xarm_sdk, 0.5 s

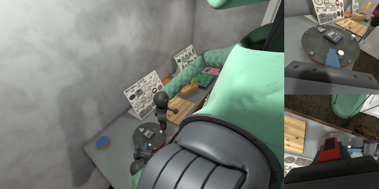R 440 -131 191, 0 0 -100, -52 85 0, 42. L 496 9 53, 47 -79 -40, -86 -51 0, 0. Base. Camera 68 314 888, 61 -52 -60, -72 -67 -16
right.set_servo_cartesian([440.4, -131.2, 190.6, -179.8, 0.0, -148.6])
right.set_gripper_position(324)
left.set_servo_cartesian([495.7, 9.1, 53.2, -179.4, -66.4, -59.6])
left.set_gripper_position(0)
base.move(0.0, 0.0, 0.0)

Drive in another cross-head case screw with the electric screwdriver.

right.set_servo_cartesian([443.5, -133.7, 206.4, -180.3, 0.2, -147.7])
right.set_gripper_position(247)
left.set_servo_cartesian([495.4, 8.8, 42.9, -179.9, -64.8, -59.3])
base.move(0.0, 0.1, 0.0)
